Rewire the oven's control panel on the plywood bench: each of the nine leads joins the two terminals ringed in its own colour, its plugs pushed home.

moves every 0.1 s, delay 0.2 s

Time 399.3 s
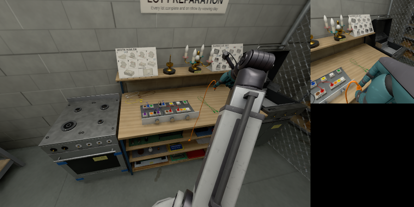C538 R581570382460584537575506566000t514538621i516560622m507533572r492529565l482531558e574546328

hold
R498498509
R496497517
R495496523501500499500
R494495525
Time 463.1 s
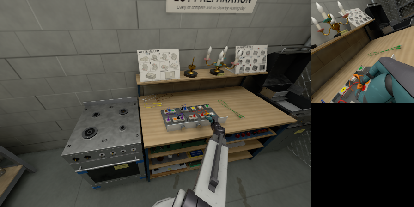C537 R610664426456537582588499548000t516540622i516562622m507532570r493529564l483531557e595646350

R451468514496489502500
R447472513494490502500
R445477511491491503500
R445483509488493503500
R449490506485496502500
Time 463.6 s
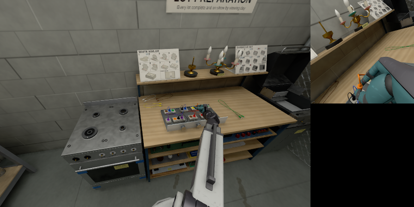C537 R580645433439542567576508564000t516540622i516562622m507532570r493529564l483531557e580624358

R453497504483499501500
R460505503482504500500
R467510503482508499500
R474515502483511498500
R480519501484515496500
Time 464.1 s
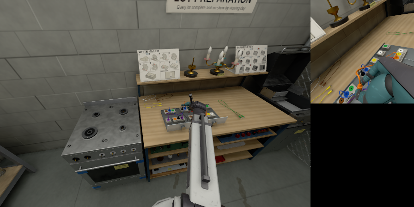C537 R558645434439558554577526559000t516540622i516562622m507532570r493529564l483531557e564614364

R485522502485518493500
R489523502487520491500
R492524503490522489500
R493524503493523487500
R493523503497523485500
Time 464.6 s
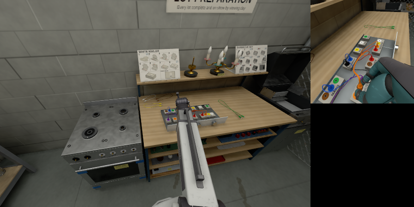C537 R550656434463578551593528524000t516540622i516562622m507532570r493529564l483531557e544612373

R493525504500522484500
R494531504501517485500
R496536503502511489500
R498533501501506494500
R499525501
